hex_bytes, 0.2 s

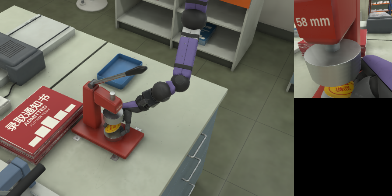R -85 1033 913, -36 73 -58, -86 -1 51, 37, tips 16 8 120, 16 87 122, 7 33 72, -8 29 66, -17 31 57. Base. Camera 1083, 3 69 73, 100 -4 0

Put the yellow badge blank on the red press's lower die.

8008008008008008008488097E17FE7FC82F7EE80080E8418028068147FE806835800800800
